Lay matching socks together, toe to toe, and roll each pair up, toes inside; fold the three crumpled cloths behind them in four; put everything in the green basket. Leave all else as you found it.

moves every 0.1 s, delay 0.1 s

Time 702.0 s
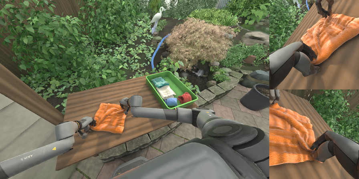C547 R483659351498600502428497569001t519542622i525560624m506559624r487554621e584598299 L427660310498600491481491402031t517477624i526430625m506430624r485430621e377563228

hold
L499498498t500501500m500499500r500499500
L499494498t500502500i500499500m500498500r500498500
L499489498501501500500
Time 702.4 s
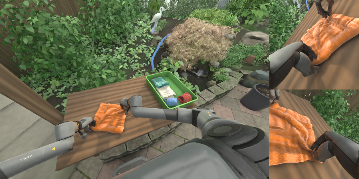C547 R483659351498600502428497569001t519542622i525560624m506559624r487554621e584597299 L427659309498600490481490402031t517477624i526430625m506430625r485430621e377563227

L499486499502502499500i500498500m500498500r500498500
R500500500 L499485499502502499500t500501500i500498500
L500486500501502500500t500502500i500498500m500498500r500498500
L500488503501503500500i500498500m500498500
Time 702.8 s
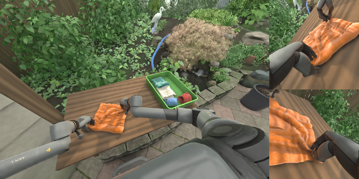C547 R483659351498600502428497569001t519542622i525560624m506559624r487554621e584597299 L426653309499600493479493403034t517479624i526428625m506428625r485427621e376559225

L501489507502505499500
L502490512502508499500t500502500i500497500m500498500r500498500
L503489517502510500500i500498500e500490515
L505490522502511499500t500503500i500497500m500497500r500497500e501491520
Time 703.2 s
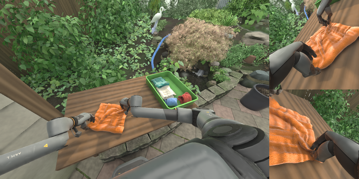C547 R483659351498600502428497569001t519542622i525560624m506559624r487554621e584598299 L427648313499600495469495405039t517481624i526425625m506425625r485425621e376555226

L506491525502512499500i500499500m500499500e502491523
L506492526502513499500t500504500i500497500m500497500r500497500e503488526
R500500500 L506493525502513499500t500502500i500499500m500499500
L506494524501512499500t500503500i500497500m500496500r500497500
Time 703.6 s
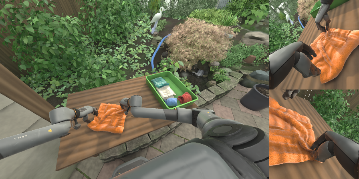C547 R483660351498600502428497569001t519542622i525560624m506559624r487554621e584598299 L430645323500600499452499412044t517484624i526423625m506423625r485423621e377551236

L506496523501511499500m500498500
L506498522501511500500t500503500i500497500m500497500r500497500
L506500521500511500500
L506501521500511500500t500502500i500498500m500498500r500498500
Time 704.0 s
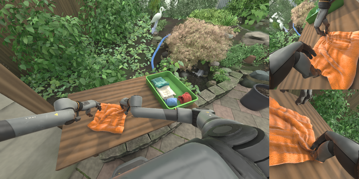C547 R483659351498600502428497569001t519542622i525560624m506559624r487554621e584598299 L432644333501600500438500422050t517486624i527420625m506420625r484420621e380545250

L506502521500510501500t500502500i500498500e515495528
L507502520500510501500m500498500r500499500e509513517
L507503518500510500500t500502500i500498500m500498500r500498500e507519511
L506503518500510499500e508520512
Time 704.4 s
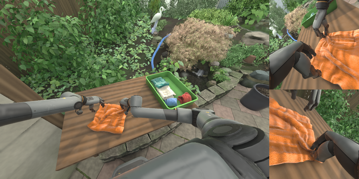C547 R483660351498600502428497569001t519542622i525560624m506559624r487554621e584598299 L435645343500600500426500432054t516488624i527418625m506418625r484418621e386542262

L506503516500509500500t500502500i500498500m500498500r500498500e508520511
L506502514500508500500e507516508
L504501511500506500500e507511508
L502500506
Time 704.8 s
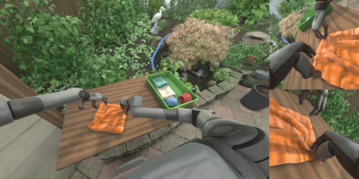C547 R483659351498600502428497569001t519542622i525560624m506559624r487554621e584598299 L437646349501600500418500442057t516490624i527417625m506416625r484416621e390550266

hold
hold
L500504501
L500508502
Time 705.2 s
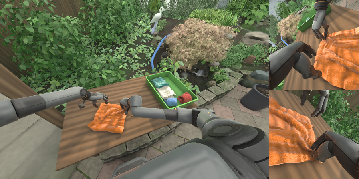C547 R483659351498600502428497569001t519542622i525560624m506559624r487554621e584598299 L438646350501600500418500443058t516490624i527416625m506416625r484416621e391552268

L501512503500499499500
L500514505
L500515505501499500500
L500514504501498500500
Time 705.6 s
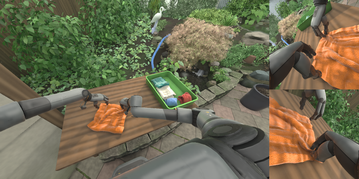C547 R483659351498600502428497569001t519542622i525560624m506559624r487554621e584598299 L438652352501600500418501443058t516490624i527416625m506416625r484416621e393556269

L501513503
L500511502
L500510501
L500509500
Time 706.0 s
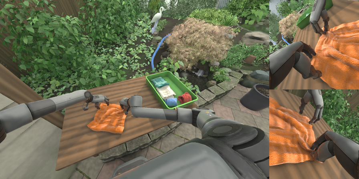C547 R483659351498600502428497569001t519542622i525560624m506559624r487554621e584598299 L438657353502600500419501441058t516490624i527416625m506416625r484416621e395560270

L500507500
L500507500
L500507500
L500505500
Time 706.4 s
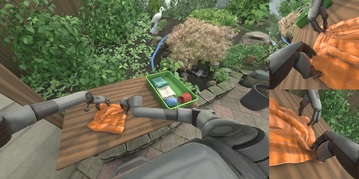C547 R483659351498600502428497569001t519542622i525560624m506559624r487554621e584598299 L438661353501600500419501441058t516490624i527416625m506416625r484416621e396563270

L500503500
L500503499
L500503499
Lt501500500
Lt501497500i500502500m500503500r500502500
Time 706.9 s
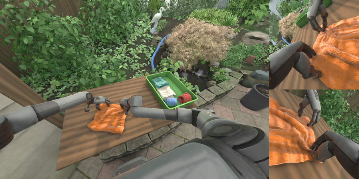C547 R483659351498600502428497569001t519542622i525560624m506559624r487554621e584598299 L438661354501600501419501441058t516491624i527416625m506416625r484416621e396564271

Lt501491500i500505500r501506500
Lt501481498i499510499m500506499
Lt502472495i499515498m500508498r500505500
Li499513498m500509499r500505500
L500503500500500499500t501490498m500507500r501508500
